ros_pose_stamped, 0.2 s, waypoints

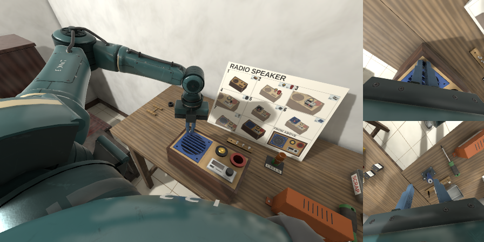R 335 -435 1063, 1 0 -100, 36 93 1, 49. L 404 242 914, 0 0 -100, 52 -85 0, 8. Base. Head 37 45. Camera 94 49 1320, 56 43 -71, 61 -80 0
right_pose: {position: {x: 0.3345, y: -0.4348, z: 1.0631}, orientation: {x: 0.185, y: 0.983, z: 0.002, w: 0.003}}
right_gripper: {position: 0.0488}
left_pose: {position: {x: 0.4037, y: 0.2417, z: 0.9143}, orientation: {x: 0.963, y: 0.271, z: 0.001, w: 0.001}}
left_gripper: {position: 0.0076}
base: {forward: 0.0000, left: 0.0000, turn_left: 0.000}
head: {pan: 0.651, tilt: 0.786}

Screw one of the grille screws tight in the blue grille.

right_pose: {position: {x: 0.3343, y: -0.4350, z: 1.0632}, orientation: {x: 0.185, y: 0.983, z: 0.003, w: 0.003}}
left_pose: {position: {x: 0.4039, y: 0.2382, z: 0.9153}, orientation: {x: 0.999, y: 0.043, z: 0.001, w: 0.001}}
left_gripper: {position: 0.0226}
base: {forward: 0.0001, left: -0.0001, turn_left: 0.000}
